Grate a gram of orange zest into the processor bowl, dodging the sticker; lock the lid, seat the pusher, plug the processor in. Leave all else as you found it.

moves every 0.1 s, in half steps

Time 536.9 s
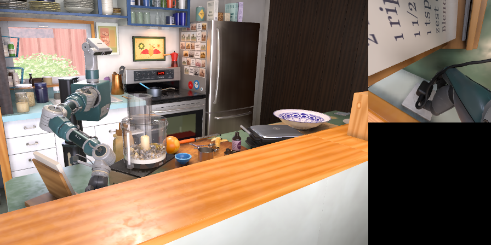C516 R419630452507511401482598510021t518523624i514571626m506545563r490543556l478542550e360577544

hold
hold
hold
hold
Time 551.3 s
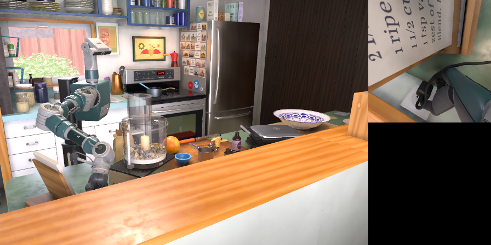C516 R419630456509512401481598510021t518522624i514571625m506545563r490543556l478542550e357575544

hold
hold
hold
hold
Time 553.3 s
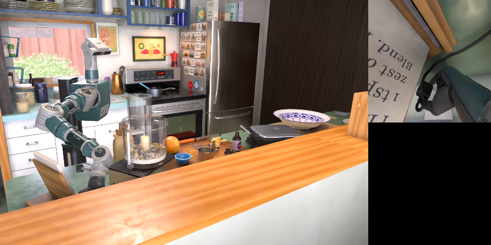C516 R411633457466507406533594496021t517522624i514571625m506545563r490543556l478542550e357576544

R491502503493528474500
R491502503493526474500
R492502502493526474500
R492502502493528474500
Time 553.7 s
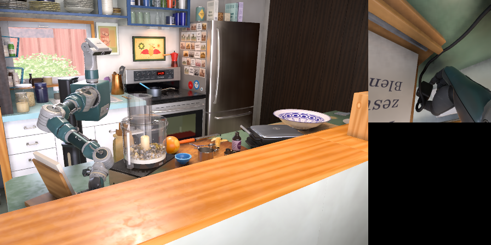C516 R408634457450511414549585482021t516522624i514571625m506545563r490543556l478542550e359577544

R493502503494528477500
R494502501494528477500
R493502500492528476500
R494502501492528476500t502527492i505470490l501500500
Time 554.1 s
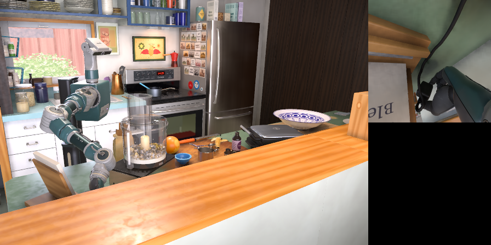C516 R407636457435518426559574466021t516522624i514571625m506545563r490543556l478542550e362578544

R494500501492528476500t500519495i503478494m500500499r500500499
R494500501491528474500t500514497i502483496e520504499
R496500502491528474500
R497500501492528476500t501516497
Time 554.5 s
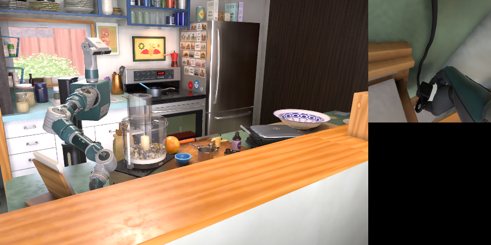C516 R405637457425527440562559449022t515521624i514571626m506545562r490543555l478542550e365579544

R496502499491528477500
R496500499491528477500
R497500501489528476500
R497498501489528476500
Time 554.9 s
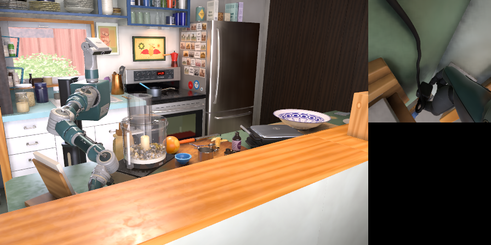C516 R405638457419537454559544432022t515521625i514571626m506545562r490543555l478542550e368581544

R497500501489528476500
R497500501489528476500
R497500501489528476500
R497498501489528476500e521502504
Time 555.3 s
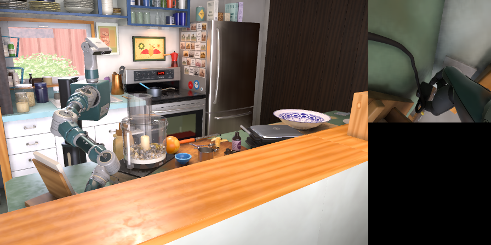C516 R404639457419548467551530419022t515521625i514571626m506545562r490543555l478542550e372582544

R497498501489526476500
R500498500488526475500
R499500502487528477500
R499500502488528478500
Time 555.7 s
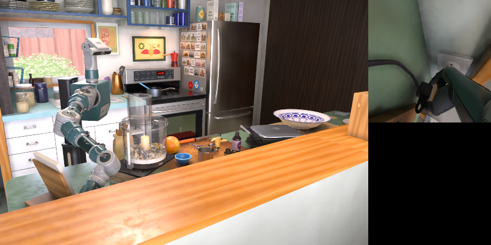C516 R405640456423560478537514408022t515521625i514571626m506545562r490543555l478542550e375582545

R499502502488526478500
R498508503491518484500
R498512503496508492500t502512498i502488498
R498508503t501504499i501496499
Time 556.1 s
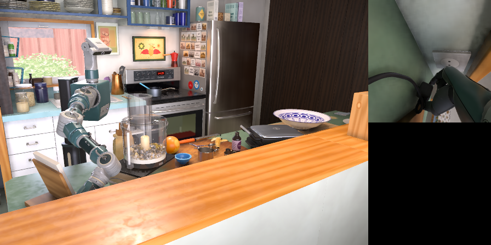C516 R405642456429569486522503403023t515520625i514570625m506545562r490543555l478542550e377584545

Rt501500500i500501500
Rt500499500i500502500
Rt501499500i500502500
Rt501498500i500502500
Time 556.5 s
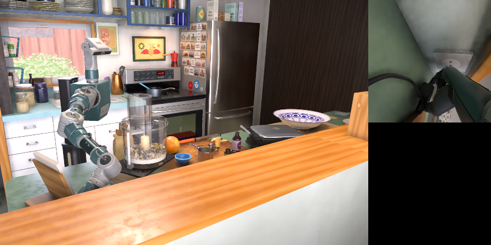C516 R405643456429569486522503403026t514519625i514573625m506545562r490543555l478542550e378584545

R495498504500500500500t501496500i500504500m500499502r500499501l500499501
Rt501497500m500498506r500499502l501497503
Ri501502500m500498507r500498506l500499504
Rt501500500i501500500m500499507r500499504l501498504
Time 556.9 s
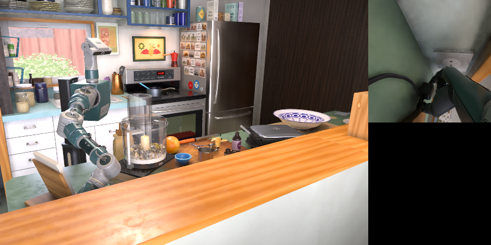C516 R405643456429569486522503402030t515516625i514577625m506543567r490542558l478540553e377584545

Rt501498500i501502500m500500506r500499507l500499505
Rt500495500i500505500r500499505
Ri500505500r500499504l500500503
Rm500500501
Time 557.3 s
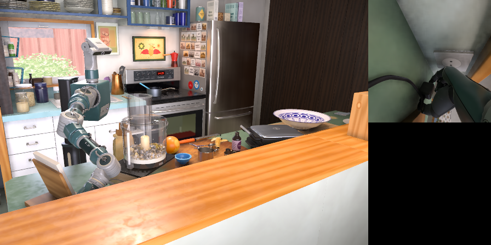C516 R405643456429569486522503403035t515512625i515581626m506543573r490540565l478539558e377584545

Rl501500502
hold
hold
hold
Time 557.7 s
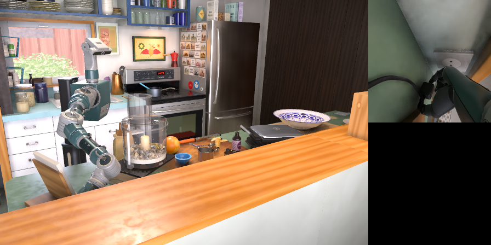C516 R405643456429569486522503403036t515511625i515582625m506543574r490540566l479539560e377584545

hold
Rt501499500
hold
hold
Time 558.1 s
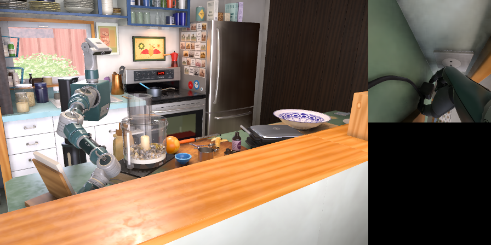C516 R405643456429569486522503403036t515511625i515582625m506543574r490540566l479539560e377584545

hold
hold
Rt501499499
hold
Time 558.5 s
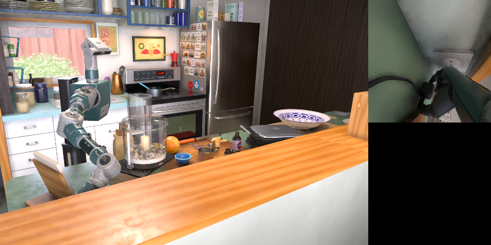C516 R405643456429569486522503403036t515511624i515582625m506543574r490540566l479539560e377584545

hold
hold
hold
Rt500500501
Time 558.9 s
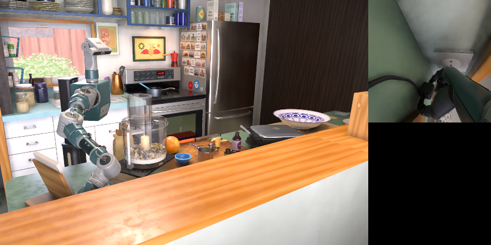C516 R405643456429569486522503403037t515511624i515582625m506543574r490540566l479539560e377584545

hold
hold
hold
hold
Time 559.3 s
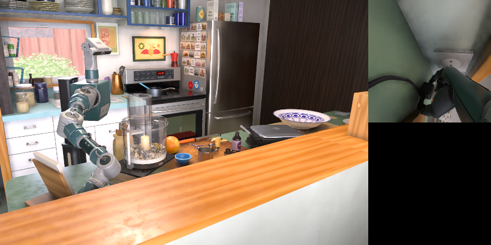C516 R405643456429569486522503403037t515511625i515582625m506543574r490540566l479539560e377584545

hold
hold
hold
hold
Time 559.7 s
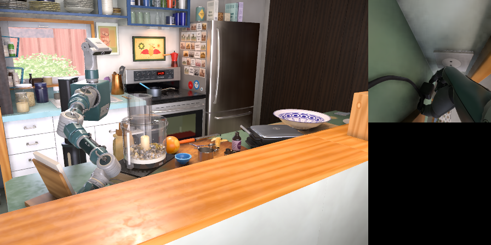C516 R405643456429569486522503403037t515511625i515582625m506543574r490540566l479539560e377584545

hold
hold
hold
hold
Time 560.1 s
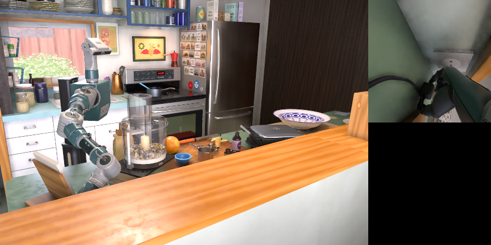C516 R405643456429569486522503403037t515511625i515582625m506543574r490540566l479539560e377584545

hold
hold
hold
hold
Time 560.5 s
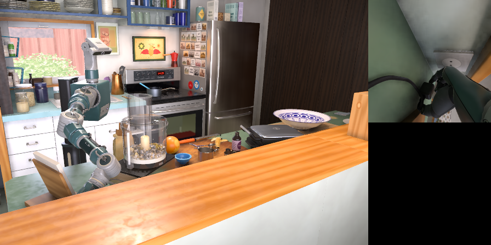C516 R405643456429569486522503403037t515511625i515582625m506543574r490540566l479539560e377584545

hold
hold
hold
hold
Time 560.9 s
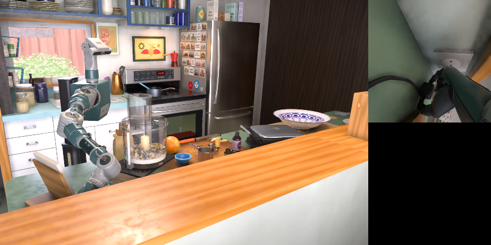C516 R405643456429569486522503403037t515511625i515582625m506543574r490540566l479539560e377584545

hold
hold
hold
hold
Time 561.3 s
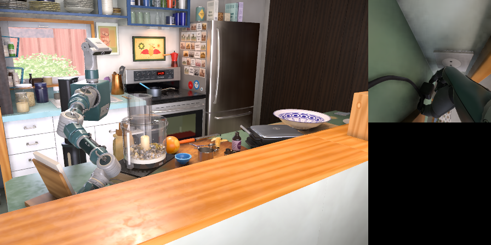C516 R405643456429569486522503403037t515511625i515582625m506543574r490540566l479539560e377584545

Rt500500499
hold
hold
hold
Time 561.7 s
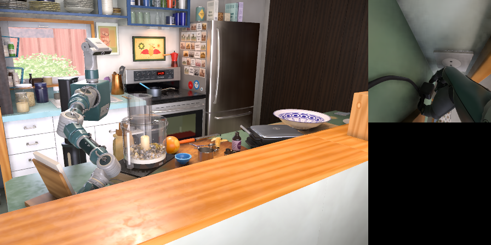C516 R405643456429569486522503403036t515512624i515582625m506543574r490540566l479539560e377584545

hold
Rt500499501
hold
hold
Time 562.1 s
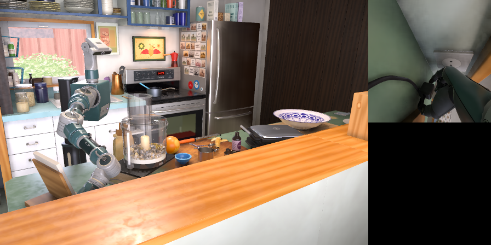C516 R405643456429569486522503403037t515511624i515582625m506543574r490540566l479539560e377584545

hold
hold
hold
hold
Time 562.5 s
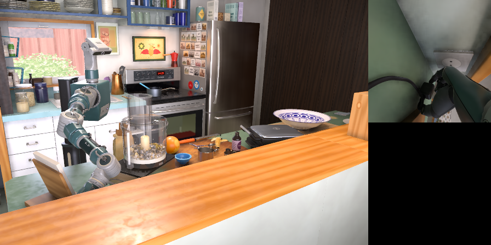C516 R405643456429569486522503403037t515511625i515582625m506543574r490540566l479539560e377584545

hold
hold
Rt501500500
hold
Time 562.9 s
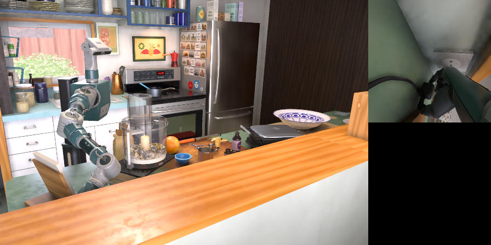C516 R405643456429569486522503403037t515511625i515582625m506543574r490540566l479539560e377584545

hold
hold
hold
hold
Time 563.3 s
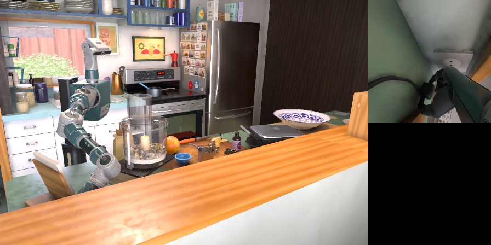C516 R405643456429569486522503403036t515511624i515582625m506543574r490540566l479539560e377584545

hold
hold
hold
hold
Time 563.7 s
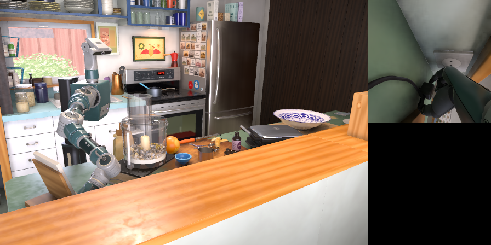C516 R405643456429569486522503403036t515511624i515582625m506543574r490540566l479539560e377584545

hold
hold
hold
hold
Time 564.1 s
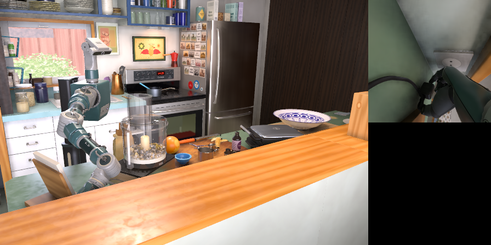C516 R405643456429569486522503403036t515511624i515582625m506543574r490540566l479539560e377584545

hold
hold
hold
hold
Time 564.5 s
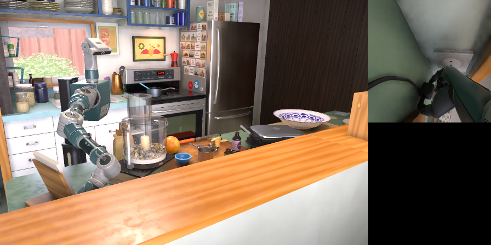C516 R405643456429569486522503403036t515511624i515582625m506543574r490540566l479539560e377584545

Rt501499499
hold
hold
hold
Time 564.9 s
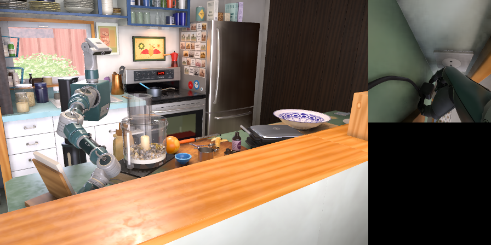C516 R405643456429569486522503403037t515511624i515582625m506543574r490540566l479539560e377584545

hold
Rt501500501
hold
hold
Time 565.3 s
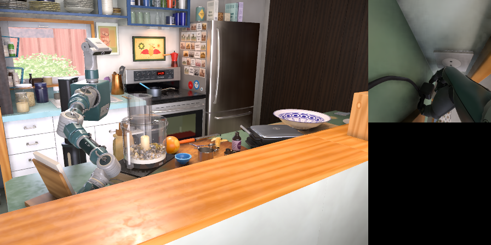C516 R405643456429569486522503403037t515511624i515582625m506543574r490540566l479539560e377584545

hold
hold
hold
hold
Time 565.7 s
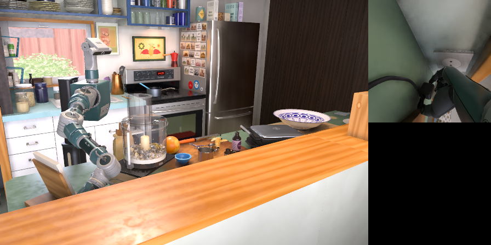C516 R405643456429569486522503403036t515511624i515582625m506543574r490540566l479539560e377584545

hold
hold
hold
hold
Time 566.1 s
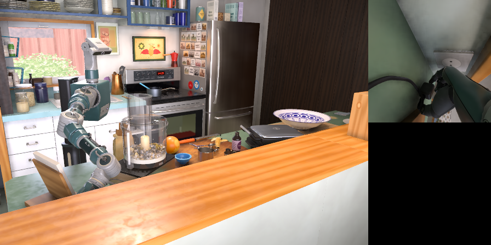C516 R405643456429569486522503403036t515511624i515582625m506543574r490540566l479539560e377584545

hold
hold
hold
Rt500499500
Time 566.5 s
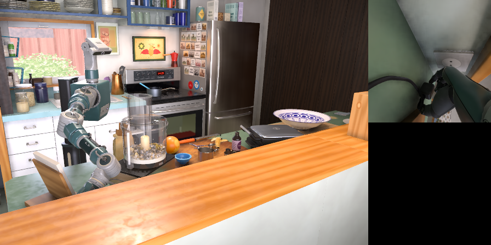C516 R405643456429569486522503403036t515511624i515582625m506543574r490540566l479539560e377584545

hold
hold
hold
hold
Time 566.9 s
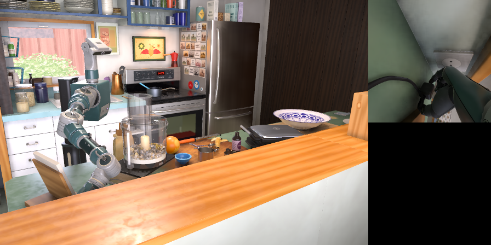C516 R405643456429569486522503403037t515511624i515582625m506543574r490540566l479539560e377584545

hold
hold
hold
hold
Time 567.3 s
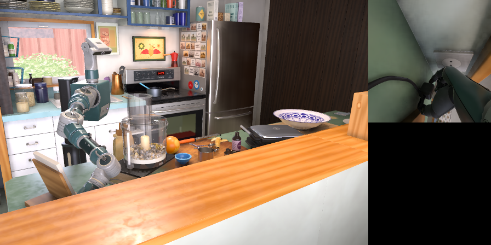C516 R405643456429569486522503403037t515511624i515582625m506543574r490540566l479539560e377584545

hold
hold
hold
Rt501500500
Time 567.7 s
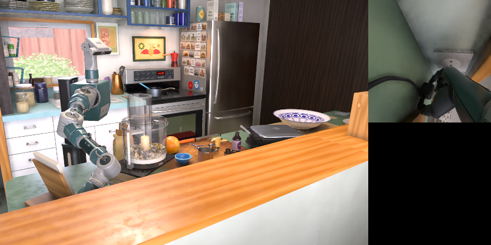C516 R405643456429569486522503403037t515511624i515582625m506543574r490540566l479539560e377584545

hold
hold
hold
hold
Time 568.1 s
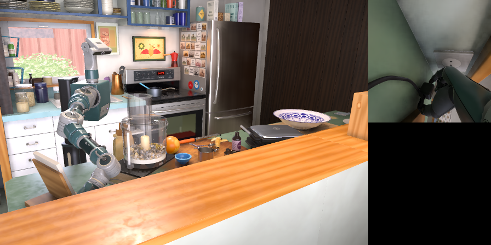C516 R405643456429569486522503403036t515511624i515582625m506543574r490540566l479539560e377584545

hold
hold
hold
hold
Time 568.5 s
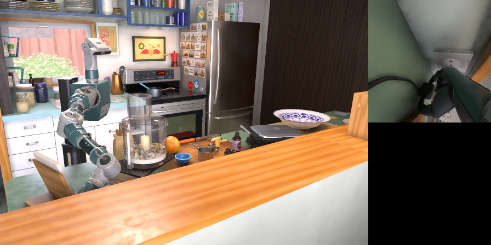C516 R405643456429569486522503403036t515511624i515582625m506543574r490540566l479539560e377584545

hold
hold
hold
hold
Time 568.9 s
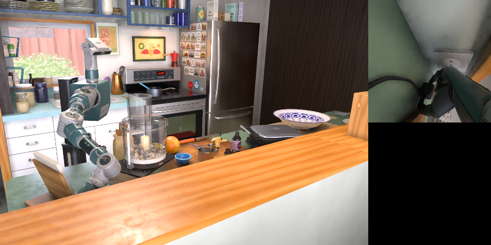C516 R405643456429569486522503403036t515511624i515582625m506543574r490540566l479539560e377584545

hold
hold
hold
hold
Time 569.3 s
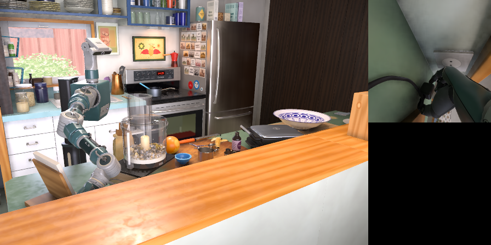C516 R405643456429569486522503403036t515511624i515582625m506543574r490540566l479539560e377584545

hold
hold
hold
Rt500499500
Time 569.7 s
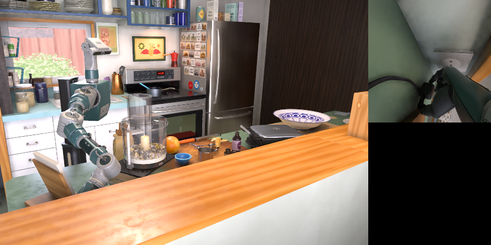C516 R405643456429569486522503403036t515511624i515582625m506543574r490540566l479539560e377584545

hold
hold
hold
hold
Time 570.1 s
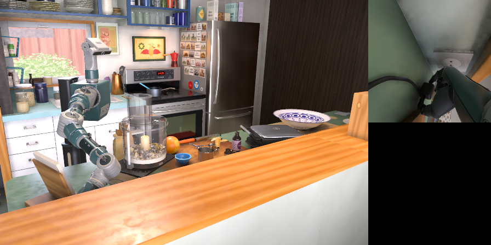C516 R405643456429569486522503403037t515511624i515582625m506543574r490540566l479539560e377584545

hold
hold
hold
hold
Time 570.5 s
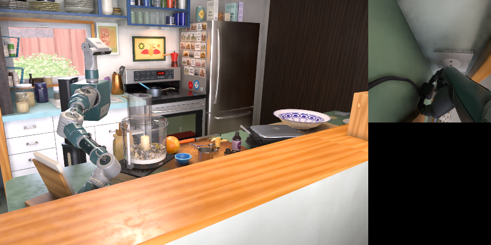C516 R405643456429569486522503403037t515511624i515582625m506543574r490540566l479539560e377584545

hold
Rt501500500
hold
hold
